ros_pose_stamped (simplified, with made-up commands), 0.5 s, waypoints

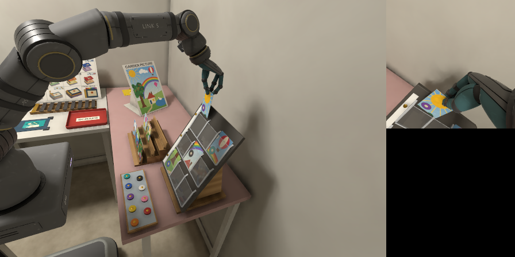R 645 50 378, -1 -3 -100, 98 -19 0, 0, tips 13 33 104, 17 42 105, 3 44 104. Base. Camera 333 -450 611, 39 73 -56, 91 -40 11
pose: {position: {x: 0.6455, y: 0.0497, z: 0.3777}, orientation: {x: 0.772, y: 0.636, z: -0.012, w: 0.009}}
gripper: {position: 0.0000}
thumb: {thumb_x: 0.0125, thumb_y: 0.0332, thumb_z: 0.1039}
index: {index_x: 0.0172, index_y: 0.0418, index_z: 0.1054}
middle: {middle_x: 0.0032, middle_y: 0.0442, middle_z: 0.1043}
base: {forward: 0.0000, left: 0.0000, turn_left: 0.000}

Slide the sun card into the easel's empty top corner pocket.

pose: {position: {x: 0.6506, y: 0.0514, z: 0.3678}, orientation: {x: 0.752, y: 0.660, z: 0.007, w: -0.010}}
thumb: {thumb_x: 0.0139, thumb_y: 0.0420, thumb_z: 0.1010}
index: {index_x: 0.0171, index_y: 0.0353, index_z: 0.1027}
middle: {middle_x: 0.0035, middle_y: 0.0424, middle_z: 0.1034}
